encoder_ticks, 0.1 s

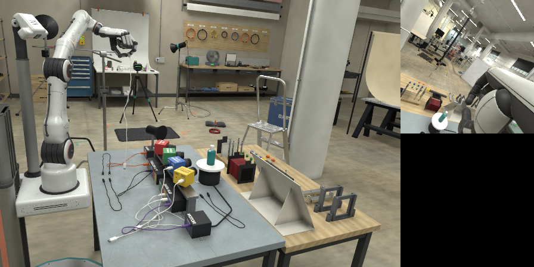R joints -69 4 60 -109 123 23, 437 334 696, 44 -14 -89, 84 -29 46, 2, tips 24 50 154, 26 81 156, 9 64 89, -14 61 79, -31 60 72. Torso joints 509. Base. Camera 141 -1392 836, 38 87 -31, 92 -38 8
1258,2092,2729,807,3452,2313,2,24,50,154,26,81,156,9,64,89,-14,61,79,-31,60,72,509,0,0,2048

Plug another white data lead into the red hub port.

1281,2110,2772,812,3512,2356,0,25,57,151,27,74,152,9,64,90,-15,61,79,-31,59,72,509,0,0,2048
